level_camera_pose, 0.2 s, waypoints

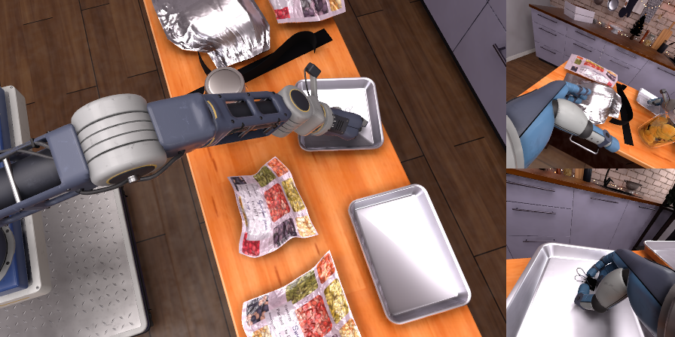R 197 834 432, 23 82 52, 91 0 -40, 9, tips 14 21 90, 15 49 92, 6 36 57, -8 35 50. L -289 620 634, 67 46 -58, -55 -22 -80, 81, tips 13 10 103, 18 -89 104, 3 -89 105, -11 -90 102. Camera 836, -1 94 35, 100 1 0
R549708358523582552591500460009t500500500i500500500m500500500r500500500 L428655408567546442445478420081t500500500i500500500m500500500r500500500

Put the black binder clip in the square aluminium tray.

R549709358523582552591500460010t500498500i500502500
